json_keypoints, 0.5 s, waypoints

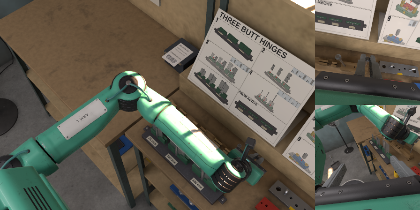R 374 -252 315, 22 90 -38, 96 -26 -5, 110. L 692 -97 165, 77 4 -63, 5 -100 0, 11. Base. Camera 174 -311 1227, 32 46 -83, 77 -64 -5
{"right": {"points": [347.4, -359.5, 361.2, 311.2, -235.1, 318.3, 436.7, -268.7, 312.2]}, "left": {"points": [599.0, -101.6, 241.0, 692.6, -112.2, 165.0, 691.0, -81.2, 165.1]}, "base": [0.0, 0.0, 0.000]}

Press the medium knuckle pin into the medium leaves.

{"right": {"points": [347.3, -359.4, 361.2, 311.3, -235.0, 318.3, 436.7, -268.6, 312.2]}, "left": {"points": [542.3, -45.4, 300.6, 635.5, -50.5, 224.6, 634.6, -30.5, 224.7]}}
